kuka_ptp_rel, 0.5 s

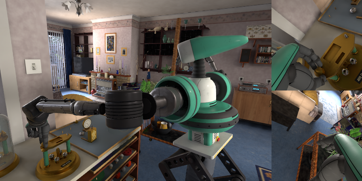R joints 108 80 -43 100 -92 113 -162, 379 -426 1283, -1 -1 -100, 100 -1 0, 96, tips 15 -12 123, 21 106 124, 4 106 125, -13 107 122, -28 104 102. L joints 65 107 -70 86 120 -49 -37, 396 620 959, -1 0 -100, -99 12 1, 20, tips 18 -28 124, 24 -63 125, 6 -64 124, -10 -40 61, -22 -40 54. Torso joints 247. Base. Camera -278 738 1332, 70 -67 -22, -68 -73 4

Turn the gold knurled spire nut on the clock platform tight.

R: PTP_REL {A1 0.04, A2 -0.03, A3 0.02, A4 0.04, A5 0.01, A6 0.05, A7 0.05}
L: PTP_REL {A1 -17.15, A2 5.85, A3 12.11, A4 15.01, A5 -40.12, A6 4.20, A7 76.45}
SET_base({forward 0.0, left 0.0, turn_left -0.04})
